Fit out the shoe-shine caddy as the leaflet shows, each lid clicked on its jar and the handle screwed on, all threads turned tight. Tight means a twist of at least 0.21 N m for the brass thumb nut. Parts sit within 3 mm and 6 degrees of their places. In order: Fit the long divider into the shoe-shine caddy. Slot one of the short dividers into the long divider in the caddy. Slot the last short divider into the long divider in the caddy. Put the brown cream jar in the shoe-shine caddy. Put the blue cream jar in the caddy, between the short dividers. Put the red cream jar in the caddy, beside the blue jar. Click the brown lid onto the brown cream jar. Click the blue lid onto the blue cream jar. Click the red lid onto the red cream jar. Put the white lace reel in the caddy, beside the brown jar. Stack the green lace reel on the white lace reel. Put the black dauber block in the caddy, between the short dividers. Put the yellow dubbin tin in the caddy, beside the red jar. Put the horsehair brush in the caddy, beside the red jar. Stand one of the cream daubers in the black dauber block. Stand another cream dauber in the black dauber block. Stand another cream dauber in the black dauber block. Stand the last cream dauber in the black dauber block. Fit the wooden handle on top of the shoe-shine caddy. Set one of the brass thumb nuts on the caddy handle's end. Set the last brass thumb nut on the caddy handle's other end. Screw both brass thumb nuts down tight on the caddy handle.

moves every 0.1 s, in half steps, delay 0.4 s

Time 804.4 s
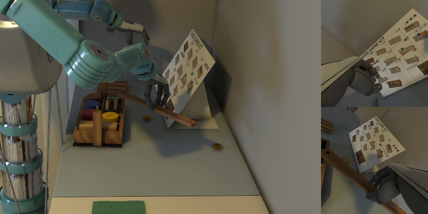C525 R505661611500600499570500572020t515528624i525563626m506564625e462598527 L488647708527596511411529466013t515467624i524439625m506439625e385610722

R495444534501462502500t505528490i496484494
R494442532501462502500
R491442532500462500500
R489442528500462500500
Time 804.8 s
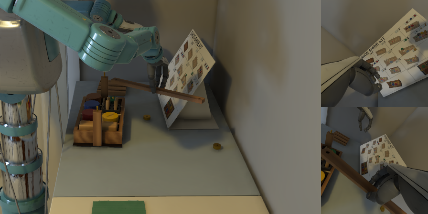C525 R505649619500600500547500588020t515528624i525563626m506564625e470588531 L488646709527596511411529466013t515467624i524439625m506439625e385609722

R486444528500462500500
R485446527498460501500
R484450525498460501500
R481472525500462500500
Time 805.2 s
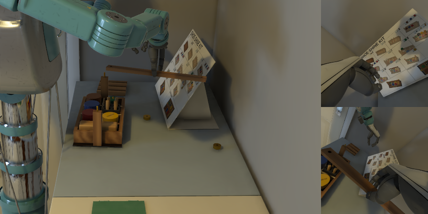C525 R504636627500600500520500598020t515528625i524563626m506564625e474581536 L488647708527596511411529466013t515467624i524439625m506439625e385609722

R480498523500462500500
R479518521500462500500
R476528521500462500500
R473530518500462500500
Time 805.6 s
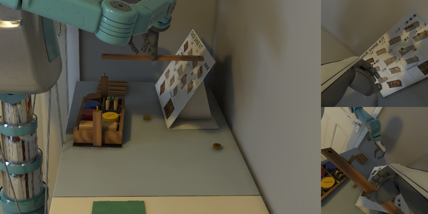C525 R500625632500600499491501600020t515528625i524563626m506563625e476576544 L488647708527596511411529466013t515467624i524439625m506439625e385609722

R472530516500462500500
R471530515500462500500
R468530514500462500500
R465530514500462500500e493502540
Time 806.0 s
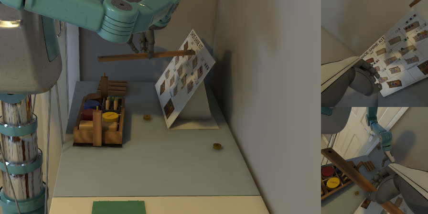C525 R496627637500600500463500593020t515528625i524563626m506563625e476578552 L488647708527596511411529466013t515467624i524439625m506439625e385609722

R464530512500462500500e495492539
R463530511500464500500e494496538
R459530509500464500500
R458530507500462500500t503528490
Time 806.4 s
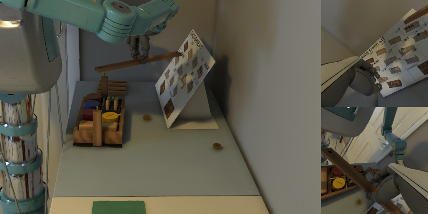C525 R489634640500600500438500579020t515528625i524563626m506563625e474581561 L488647708527596511411529466013t515467624i524439625m506439625e385609722

R456530506500460500500
R455530504498462501500
R452530504498462501500
R450530503500462500500
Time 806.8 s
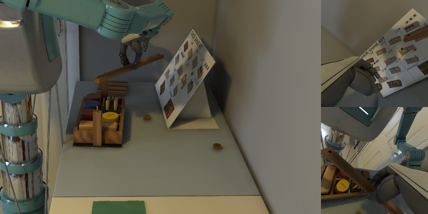C525 R482640643500600500421500562020t515528625i524563626m506563625e472581569 L488647709527596511411529466013t515467624i524439625m506439625e385610722

R448530502500462500500
R446528498500464500500
R449528499500466500500
R460530498500472500500
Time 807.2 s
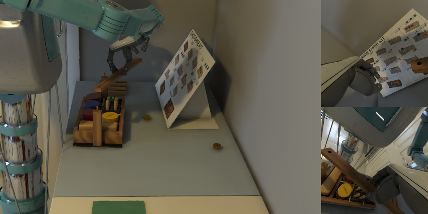C525 R471647644499600500406499533020t515528625i524563626m506564625e468585577 L488647708527596511411529466013t515467624i524439625m506439625e385609722

R473528498500482500500
R486516498500490500500
hold
R500500500
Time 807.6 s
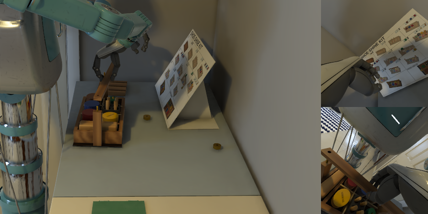C525 R461653644499600500400499510020t515528625i524563626m506564625e464588582 L488647709527596511411529466013t515467624i524439625m506439625e385609722

hold
R498500501
R498504501498502501500
R497508500
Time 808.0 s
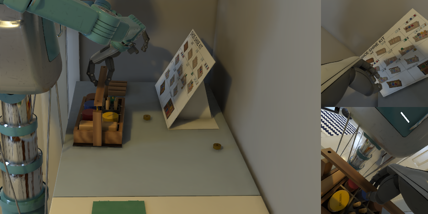C525 R457657643499600500400499497020t515528625i524563626m506564625e462590584 L488647708527596511411529466013t515467624i524439625m506439625e385609722

R499506498498502501500
hold
R500500500
hold
hold
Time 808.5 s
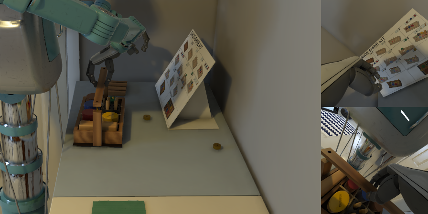C525 R456658643499600499400499498020t515528625i524563626m506564625e461590584 L488647709527596511411529466013t515467624i524439625m506439625e385609722

hold
R502502499
R500504500
R500506500
R500506500502500499500
R500506500
hold
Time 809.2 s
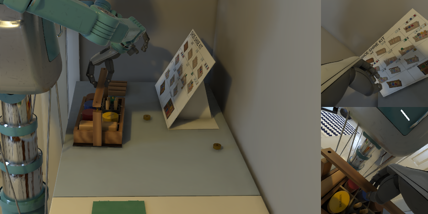C525 R456659643499600499400498499020t515528625i524563626m506564625e461591585 L488647708527596511411529466013t515467624i524439625m506439625e385609722

hold
hold
R500514500
R500526500t502521493i498488496m500491496
